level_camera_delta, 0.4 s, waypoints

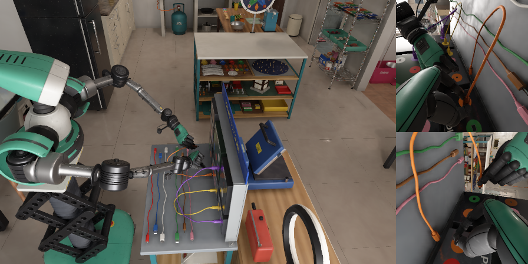R 47 994 961, 76 64 11, -14 0 99, 0, tips 18 40 122, 17 52 124, 6 45 62, -10 43 56, -22 42 50. L -8 974 1095, 77 64 5, -7 1 100, 2, tips 15 -34 124, 16 -58 126, 7 -45 63, -10 -43 56, -22 -42 51. Base. Camera 1840, 1 62 78, 100 -2 0

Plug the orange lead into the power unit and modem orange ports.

R489540500500499502500t497501502i499500501m500498512r500497511l501497509 L500500500500500500498t501490497i502510497m500500500r500501499l500500500 B500500500
